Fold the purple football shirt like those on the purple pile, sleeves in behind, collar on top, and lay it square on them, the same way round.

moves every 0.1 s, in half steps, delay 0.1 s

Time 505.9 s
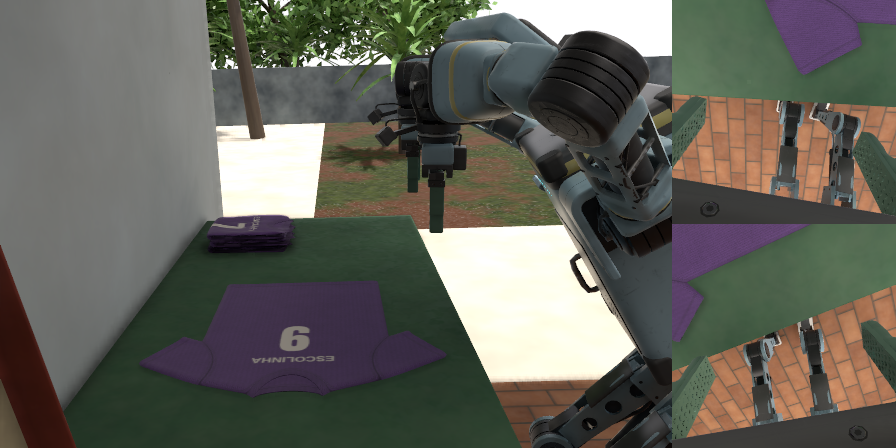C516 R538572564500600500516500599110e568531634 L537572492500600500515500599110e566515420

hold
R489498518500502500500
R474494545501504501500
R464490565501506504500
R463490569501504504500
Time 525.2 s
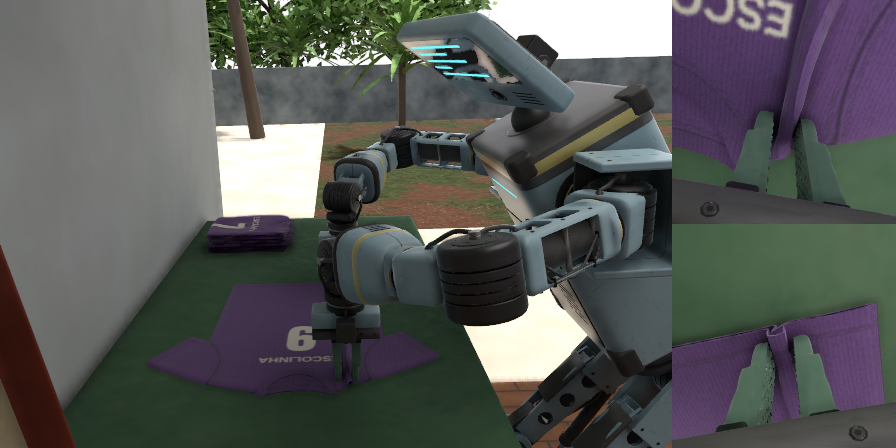C516 R499637589499600500600501501016e539565654 L499639483499600500600501501017e539568419

L501506499499500499500
R499506501501500499496 L501506499499500499494
hold
hold
R501508501
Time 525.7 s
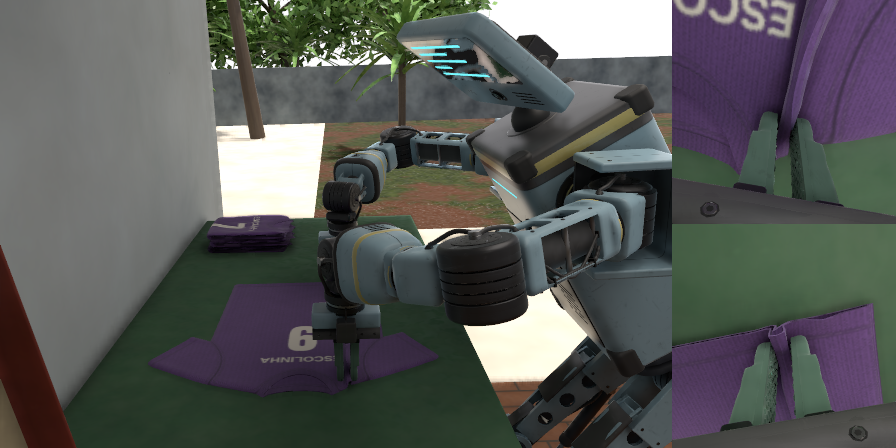C516 R499637589499600500600501501012e539565654 L499639483500600500600500501012e539568419

R501506501500500500496 L500508500500500500497
hold
hold
L501506499500500497500
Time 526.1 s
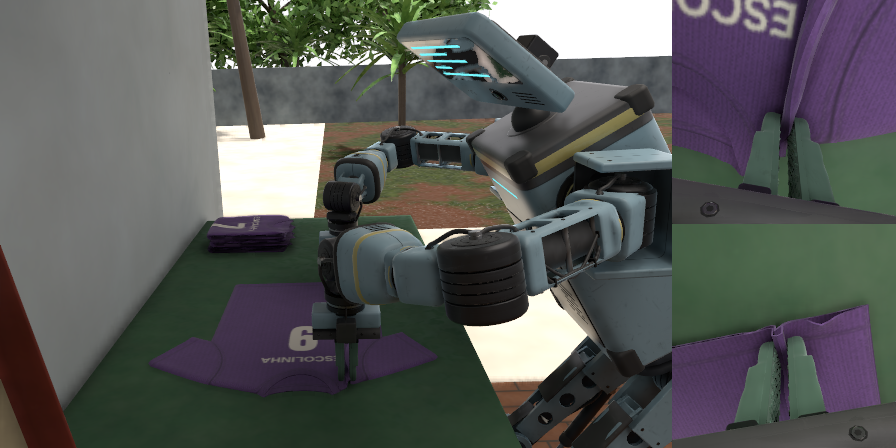C516 R500637589499600500600501501008e539565654 L499639483499600500600501501008e539568419

R499508501501500499497 L501506499500500497497
hold
R500506500500500500504 L500506500500500500503
L500508500
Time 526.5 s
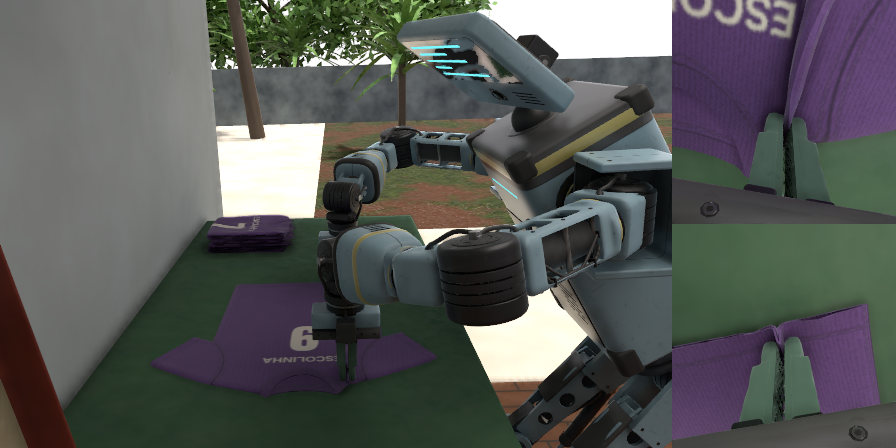C516 R499637589499600500600501501004e539565654 L499639482500600500600500501004e539568419

R501506501499500499495 L500508500499500499495
L500506500
hold
R499508501501500499500
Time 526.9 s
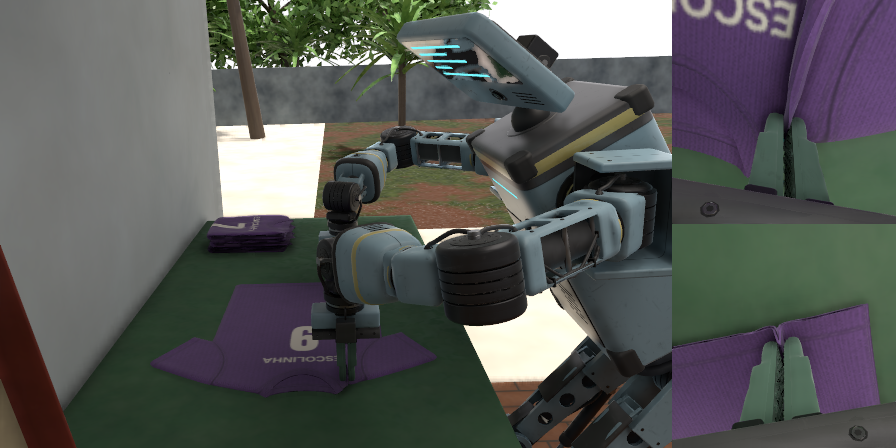C516 R500637589500600499600501501003e539565654 L499639483500600500600500501003e539568419

hold
R500506500
L500508500500500500500
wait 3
R496496501 L497496500
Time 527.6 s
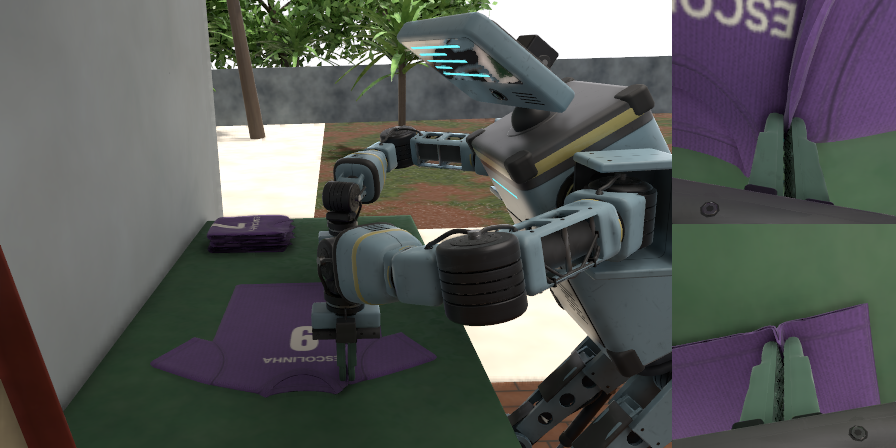C516 R500637589500600500600500501003e539565654 L499639483500600500600500501003e539568419

R491484502 L494486500
R489474502 L490476498
R489470502 L490470498
R487468501 L487466498
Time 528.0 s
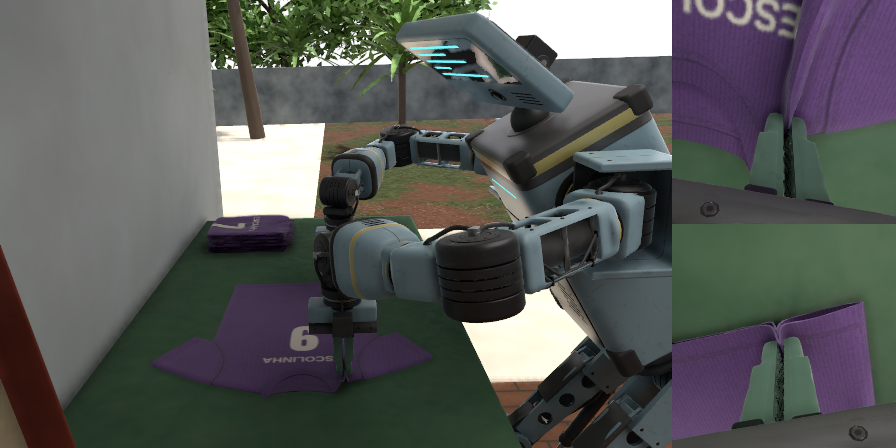C516 R498634590500600500600500501003e539564654 L498635482500600500600500501003e539567419

R487468501 L486466499
R484466501 L483466499
R483464502 L483466499
R480464502 L480464499
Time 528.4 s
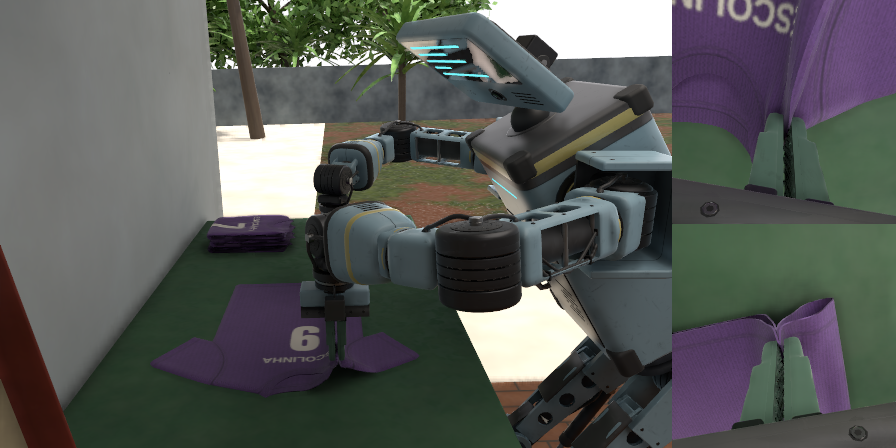C516 R495626590500600500600500501003e539561653 L494628482500600500600500501003e539564420

R479464500 L477462499
R476462500 L476462500
R474462502 L476462500e492476512
R473462500 L475462499
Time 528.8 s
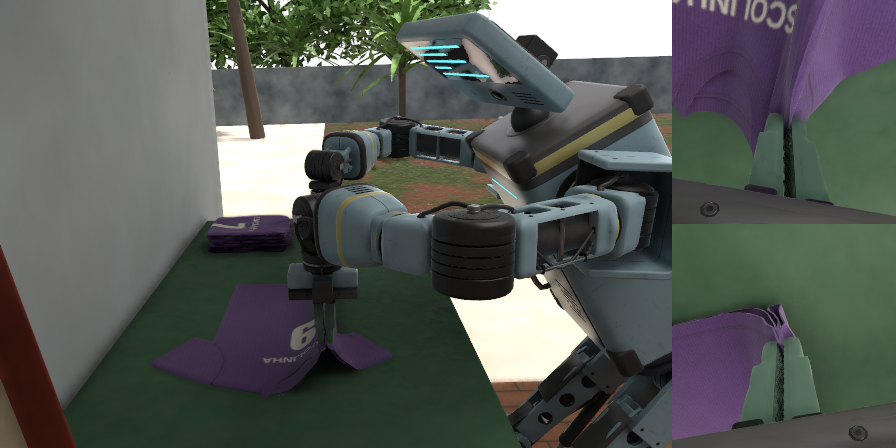C516 R490618590500600500600500501003e538558652 L490620482500600500600500501003e537561422

R473462500 L475462499
R476462500 L475464499
R473460500 L473462500
R474462502 L475462499
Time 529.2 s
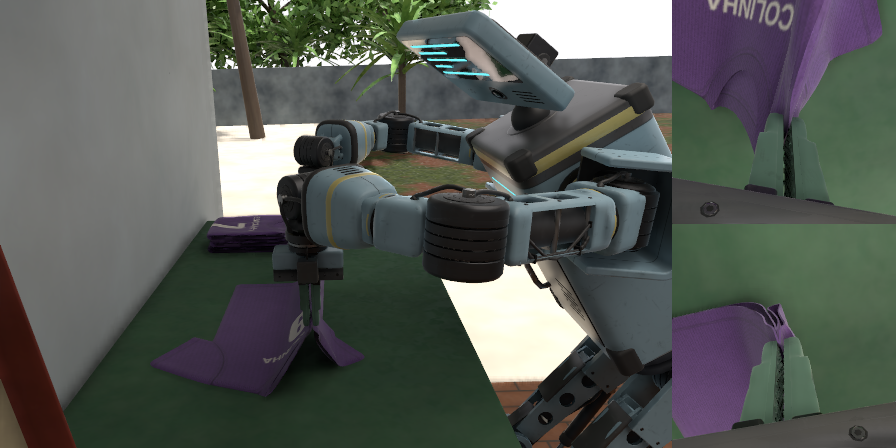C516 R484610590500600500600500501003e536555649 L484611482500600500600500501003e536557424

R476464500 L475462499
R476464500 L475464499
R476464500 L476464500
R476466500 L476464500
